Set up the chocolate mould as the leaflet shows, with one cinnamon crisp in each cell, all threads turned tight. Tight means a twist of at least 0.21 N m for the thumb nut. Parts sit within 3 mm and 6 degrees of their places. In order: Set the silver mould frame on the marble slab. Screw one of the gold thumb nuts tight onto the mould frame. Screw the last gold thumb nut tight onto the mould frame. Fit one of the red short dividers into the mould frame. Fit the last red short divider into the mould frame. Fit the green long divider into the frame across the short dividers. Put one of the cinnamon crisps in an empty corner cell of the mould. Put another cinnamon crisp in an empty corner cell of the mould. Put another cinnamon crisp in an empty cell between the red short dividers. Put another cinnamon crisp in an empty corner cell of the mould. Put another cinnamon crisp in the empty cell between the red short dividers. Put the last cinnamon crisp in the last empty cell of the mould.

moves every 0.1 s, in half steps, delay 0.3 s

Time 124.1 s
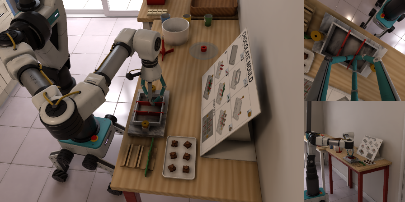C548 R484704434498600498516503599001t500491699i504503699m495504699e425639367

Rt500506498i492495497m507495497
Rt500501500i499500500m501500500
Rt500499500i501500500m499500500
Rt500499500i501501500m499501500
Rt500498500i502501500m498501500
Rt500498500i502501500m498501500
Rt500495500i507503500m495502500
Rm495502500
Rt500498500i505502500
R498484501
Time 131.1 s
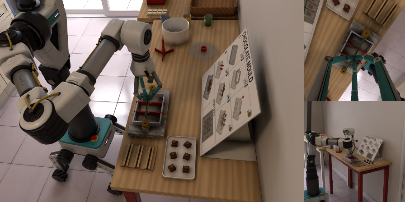C548 R479690427501600502401501516000t500492699i505504699m496504699e416635361

hold
hold
R498500501
R497504502500500497500
R497506502
R497506500i486490494m514490493
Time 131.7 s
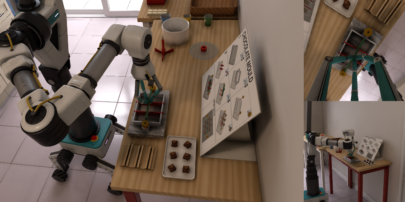C548 R479693427501600502401501516000t500492699i505504699m496504699e415636360

R499506498499500498500
R498506501497500500500
R498506504494500499500
R499506506e505496503
R501508507494500499500
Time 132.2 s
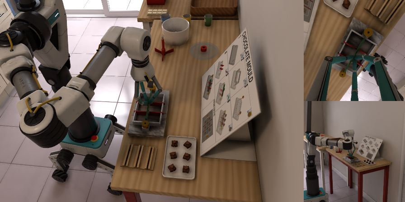C548 R479695427502600502401502516000t500492699i504504699m496504699e414637360

R499508506
R498510504
R498510501
R498510501
R500512503
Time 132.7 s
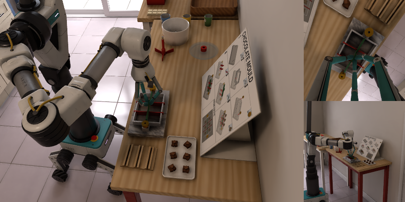C548 R479697427503600499401503516000t500492699i505504699m496504699e416637361

R500512503
R500512503
R497508502
R497504502
R500498503
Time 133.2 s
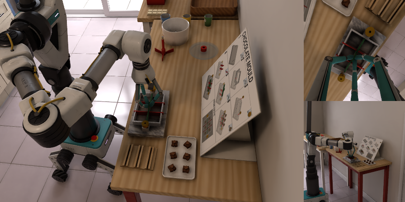C548 R479700427503600499401503516000t500492699i505504699m496504699e416639361

R500498503
hold
hold
hold
hold
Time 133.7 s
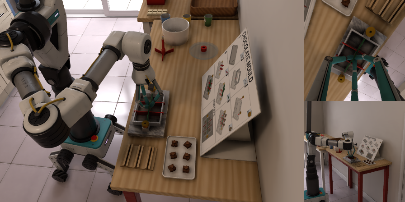C548 R479700427503600499401503516000t500492699i505504699m496504699e416639361

R497498502t500511496i488491494m512491494
Rt500505499i494496498m505496498
Rt500499500i501500500m499500500
Ri501501500m499501500
Rt500499500i502501500m499501500
Rt500499500i502501500m498501500
Rt500496500i503501500m497501500
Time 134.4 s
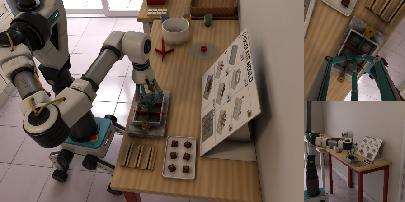C548 R479700427503600499401503516003t500490699i505504699m495504699e416639361

Rt500494500i506503500m493503500
Rt500496500m494502500
Rt500499500i504501500
R498490501
R500468500500502500500
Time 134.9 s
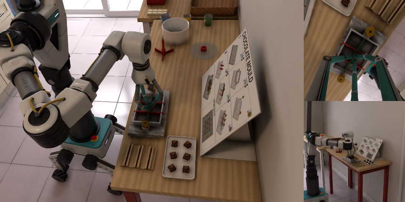C548 R479700427503600499401503516014t500485699i510507699m490507699e416639361

R509450485503506500500t500496500i504502500m496502500
R528454452508518501500t500494500i505503500m495503500
R550474415514530502500
R564496388520540502500
R570506376521544501500
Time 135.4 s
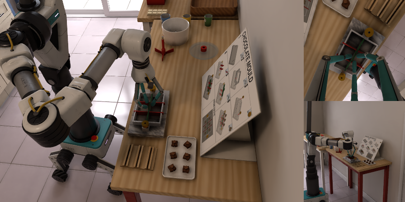C548 R480695426503600500402503518022t500483699i515508699m485509699e415636360

R573512373521544504500
R570514379519542505500
R564520393517538505500e501506502
R548526416512530503500
R530532448508520501500
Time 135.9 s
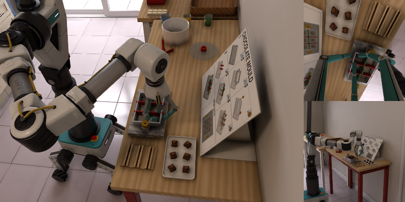C548 R494695402502599514411495545029t500479699i518510699m482510699e409638357

R514534473
R505524491500504500500
R502510499
hold
hold
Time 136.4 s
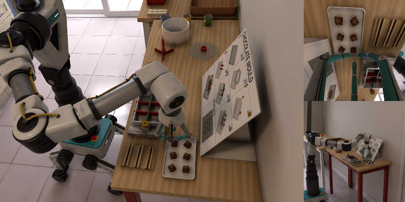C548 R502701388502598522420489559029t500479699i518510699m482510699e410640358

hold
R498512504500504500500
R499526506t500502500i498499500m502499500
R499528506500504500500t500504500i496498500m504498500
Rt500504500
